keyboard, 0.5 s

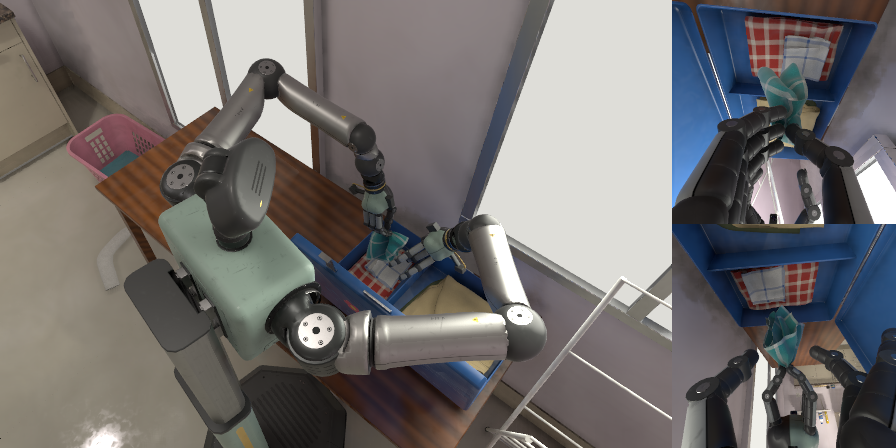R 225 1156 780, -44 81 39, -67 -1 -74, 59, tips 0 -39 145, 23 102 129, 0 37 146, -23 102 129. L 139 1163 856, 23 95 -20, 67 0 74, 0, tips 0 11 145, 23 -6 146, 0 -7 146, -23 -6 145. Base. Camera 1452, 0 80 60, 100 0 0

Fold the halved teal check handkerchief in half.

R> a18 r13 w20 i1 j1 L> r23 w1 k2 l2
